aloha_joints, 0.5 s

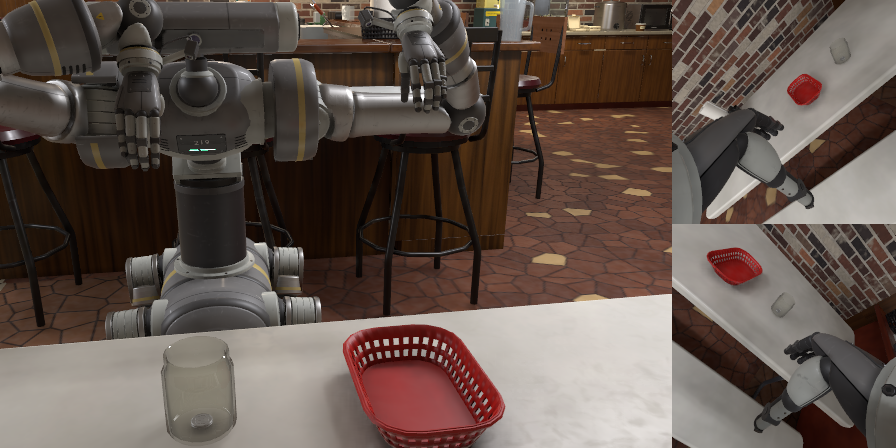R joints 158 35 -65 138 98 -109 102, 536 -64 978, -15 0 -99, 99 0 -15, 81, tips 13 -10 103, 18 89 104, 3 90 105, -11 90 102, -24 88 86. L joints 21 82 92 135 107 -110 40, 483 356 1034, -1 0 -100, -100 0 1, 81, tips 13 10 103, 18 -89 104, 3 -89 105, -11 -90 102, -24 -88 86. Torso joints 27. Camera 1521 45 1191, -93 16 -33, 17 99 0
[0.359, 1.430, 1.611, 2.353, 1.859, -1.928, 0.694, 1.00, 0.013, 0.010, 0.103, 0.018, -0.089, 0.104, 0.003, -0.089, 0.105, -0.011, -0.090, 0.102, -0.024, -0.088, 0.086, 2.753, 0.615, -1.129, 2.409, 1.719, -1.906, 1.783, 1.00, 0.013, -0.010, 0.103, 0.018, 0.089, 0.104, 0.003, 0.090, 0.105, -0.011, 0.090, 0.102, -0.024, 0.088, 0.086, 0.027]

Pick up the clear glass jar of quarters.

[0.443, 1.423, 1.527, 2.359, 1.854, -1.937, 0.696, 1.00, 0.013, 0.010, 0.103, 0.018, -0.089, 0.104, 0.003, -0.089, 0.105, -0.011, -0.090, 0.102, -0.024, -0.088, 0.086, 2.743, 0.615, -1.137, 2.410, 1.709, -1.902, 1.781, 1.00, 0.013, -0.010, 0.103, 0.018, 0.089, 0.104, 0.003, 0.090, 0.105, -0.011, 0.090, 0.102, -0.024, 0.088, 0.086, 0.030]
